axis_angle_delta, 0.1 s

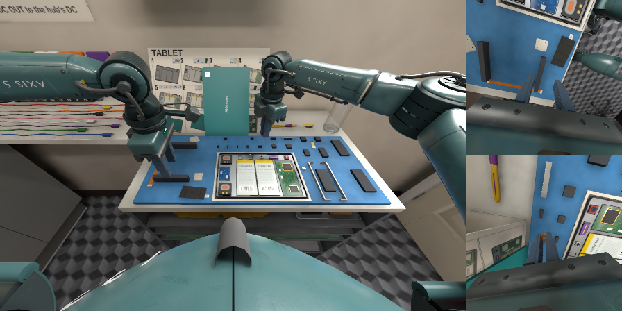R 550 -111 55, 2 -1 -100, -92 -39 -1, 8. L 365 162 93, 0 0 -100, -100 -1 0, 39. Base. Head 0 46. Camera 110 0 389, 70 0 -72, 0 -100 0

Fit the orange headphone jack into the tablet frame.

right position: -2.2 1.5 0.6; rotation: 0.00 0.03 1.00 18.1; gripper: 0.0
left position: 0.0 0.0 0.0
base: 0.0 0.0 0.0
